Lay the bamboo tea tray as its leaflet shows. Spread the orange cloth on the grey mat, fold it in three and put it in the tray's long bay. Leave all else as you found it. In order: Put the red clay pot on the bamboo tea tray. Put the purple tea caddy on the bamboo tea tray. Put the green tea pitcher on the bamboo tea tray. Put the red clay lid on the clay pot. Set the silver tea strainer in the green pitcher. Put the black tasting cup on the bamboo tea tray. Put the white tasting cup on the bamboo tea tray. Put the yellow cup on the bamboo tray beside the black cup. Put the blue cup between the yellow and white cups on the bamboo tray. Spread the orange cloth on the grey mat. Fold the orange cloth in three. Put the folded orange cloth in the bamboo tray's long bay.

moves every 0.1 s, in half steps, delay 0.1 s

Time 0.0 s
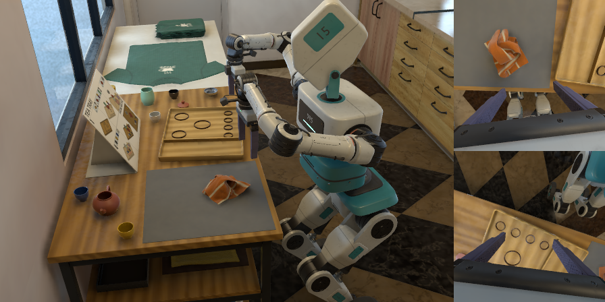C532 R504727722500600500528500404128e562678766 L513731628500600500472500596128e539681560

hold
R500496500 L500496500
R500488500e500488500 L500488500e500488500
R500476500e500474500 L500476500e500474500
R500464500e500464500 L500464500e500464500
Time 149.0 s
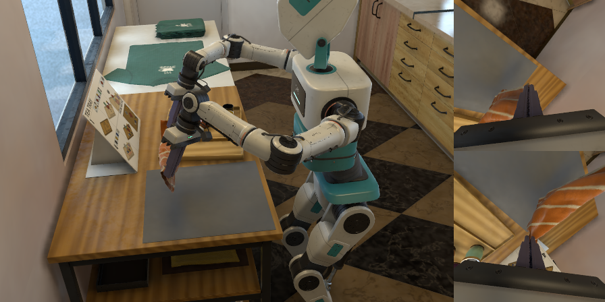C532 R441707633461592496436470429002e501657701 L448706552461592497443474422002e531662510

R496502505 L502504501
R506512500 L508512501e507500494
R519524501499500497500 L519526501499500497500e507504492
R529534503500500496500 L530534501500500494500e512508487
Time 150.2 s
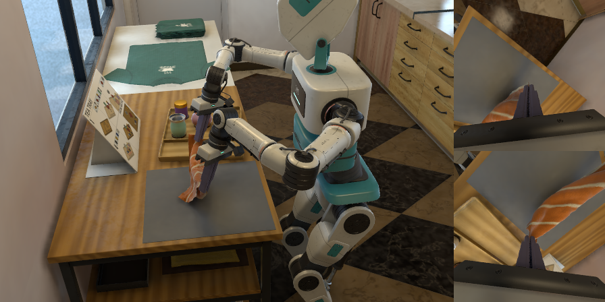C532 R468727637472596497434478428002e503665712 L477726556471596497441480422002e543669500

R569576507501500487500 L566574508501500487500
R557578504500500489500 L558578506502500490500e516524492
R550572503501500492500 L550574505501500492500e515516491
R546564504500500494500 L546566504500500494500e510518496
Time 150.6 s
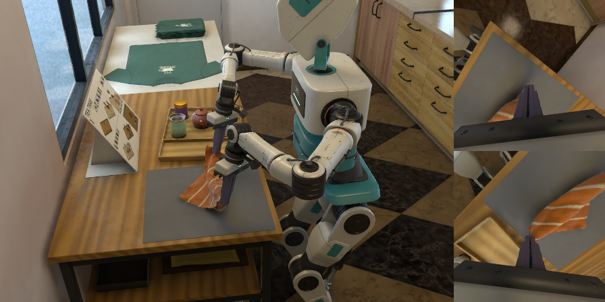C532 R483743638481598498432485428002e503672715 L492742558480598498439486422002e547675497

R543552505500500496500 L543552505500500496500
R542540504500500496500 L542538504502500496500
R538528503 L538526503
R530518501 L532518502501500498500
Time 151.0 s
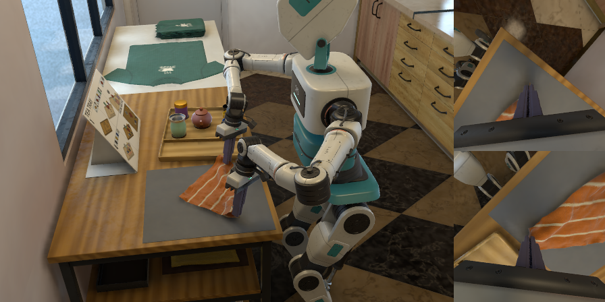C532 R493755640484599498431487428002e504678715 L502754559483599498439488422002e550678496

R521510502501500498500 L521512502
R513506501501500498530 L510506502
R506502500 L506502500
hold
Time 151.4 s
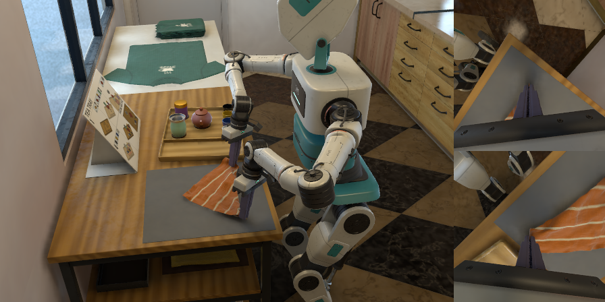C532 R498758640485599498431488428002e504680715 L506757560484599499439489422002e552680495

hold
hold
hold
R500500500
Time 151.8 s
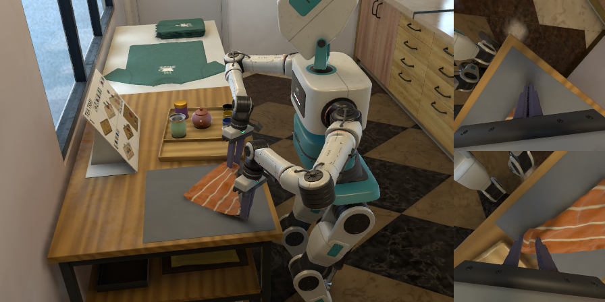C532 R499758640485599498431488428032e504680715 L507757560484599499439489422002e552680495

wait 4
R502502501
hold
hold
hold
R504494500
R506486500
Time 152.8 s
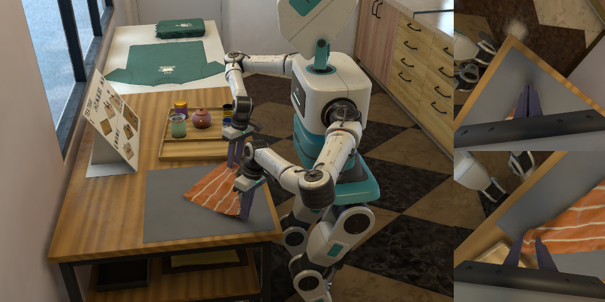C532 R499758640485599498431488428032e504680715 L507757560484599499439489422002e552680495

R506472500
R503456499500500500514
R487444490499502497500
R471440482498504495500
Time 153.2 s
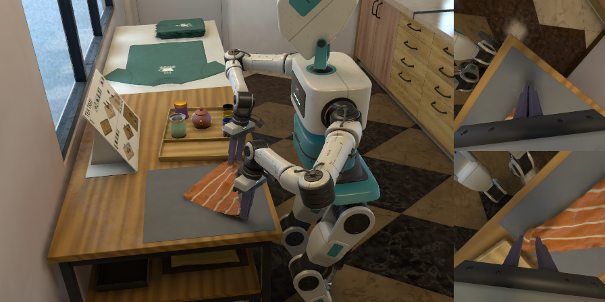C532 R500752640485599498431488428032e504677716 L507757560484599499439489422002e552680495

R452446469496508494500
R437454459495512491500
R425462450493514491500
R418466442491516490500
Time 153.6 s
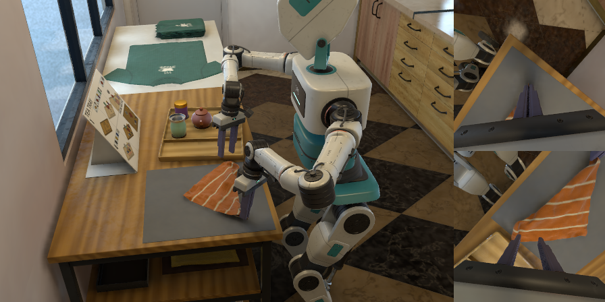C532 R490740634490599496427490433046e502672711 L507757560484599499439489422002e552680495

R417468440491516490500
R418468441491516490500
R426472448490514492500
R438478457492510494500
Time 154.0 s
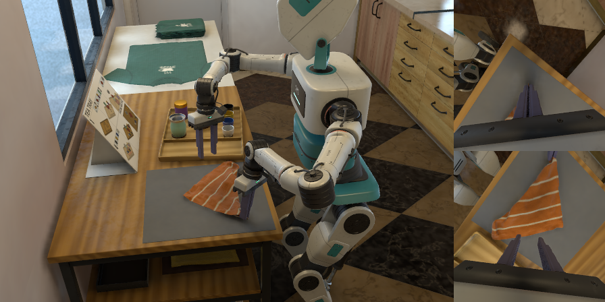C532 R473732620498600491418494443046e498670697 L507757560484599499439489422002e552680495

R456486471494508498500
R473492482496506498500
R488496493
R496500498
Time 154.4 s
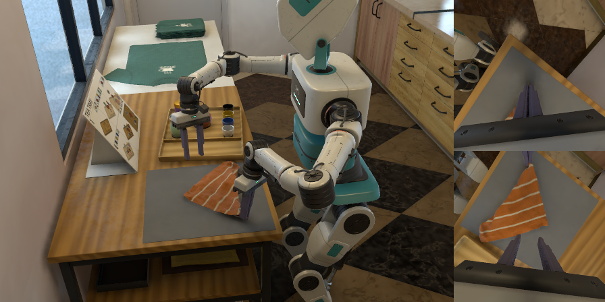C532 R463729613502599487415495448046e497670688 L507757560484599499439489422002e552680495

hold
hold
hold
R497506492502496501500
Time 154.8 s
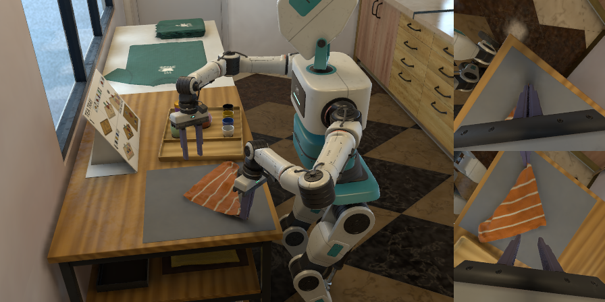C532 R462729613502599486414494448046e497670688 L507757560484599499439489422002e552680495

R494514482504490502500
R490528468505482504500
R483540456507476505500
R478552443510470506500
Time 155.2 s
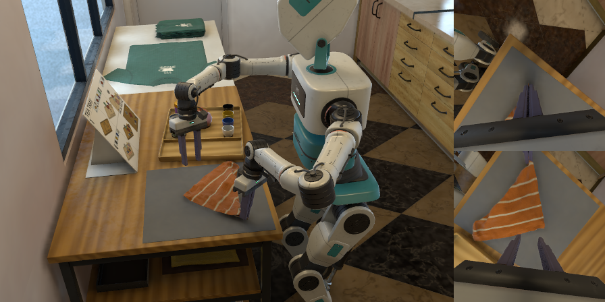C532 R461733608501599489420495440046e497671682 L507757560484599499439489422002e552680495

R476558438511468509500
R480556444508472507500
R484546459506478507500
R488530476504486506500
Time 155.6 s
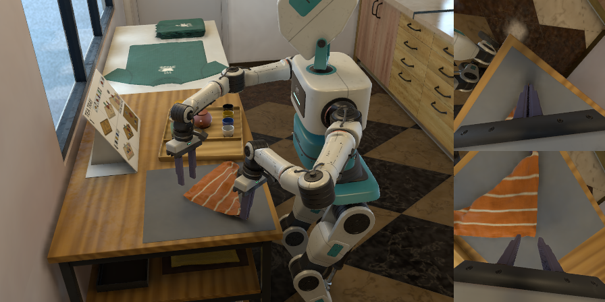C532 R456745596499600496435496424046e501675661 L507757560484599499439489422002e552680495

R494518489501494503500
R497508497
hold
hold
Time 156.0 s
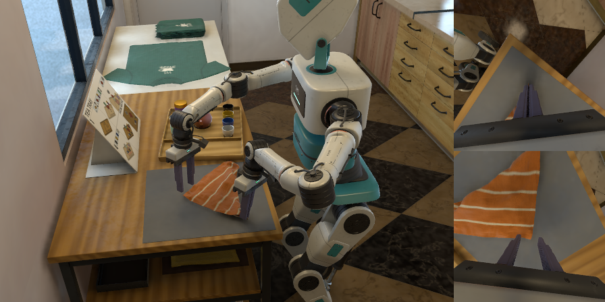C532 R455749594497600498439496421046e503677654 L507757560484599499439489422002e552680495

R499508497500500500496
R499518497499500502500
R499532497
R499542497499502502500
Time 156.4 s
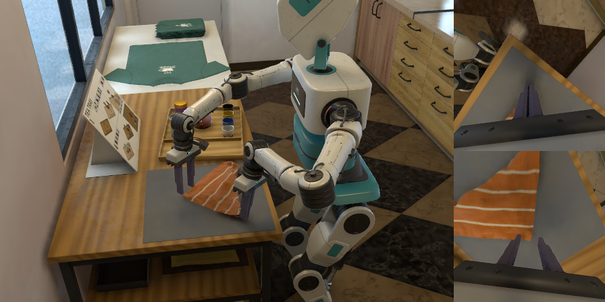C532 R455751593496600497439496421042e504678654 L507757560484599499439489422002e552680495

R497540497
R499534497
R498520499
R500512500500502500494
